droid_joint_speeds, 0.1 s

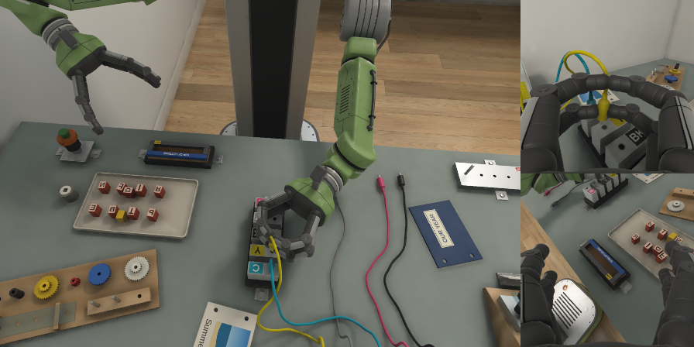R joints 64 -46 88 56 115 -148 66, 362 -333 151, 54 62 -57, 65 -74 -18, 126, tips 18 -74 147, 18 74 147, -18 74 147, -18 -74 147. L joints -13 6 18 51 123 -41 -16, 656 -75 98, 70 -71 1, -71 -70 -1, 0, tips 18 6 130, 18 -5 131, -18 -15 128, -18 6 129. Torso joints 722. Base. Camera 859 -98 625, -55 3 -84, 7 100 -1

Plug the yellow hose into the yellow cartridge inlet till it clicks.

[0.00, 0.00, 0.00, 0.00, 0.00, 0.00, 0.00, 0.00, 0.000, 0.000, 0.000, 0.000, 0.000, 0.000, 0.000, 0.000, 0.000, 0.000, 0.000, 0.000, -0.01, 0.07, -0.08, -0.07, 0.12, -0.03, -0.13, 1.00, 0.000, 0.000, 0.000, 0.000, 0.000, 0.000, 0.000, 0.000, 0.000, 0.000, 0.000, 0.000, 0.000, 0.000, 0.000, 0.00]
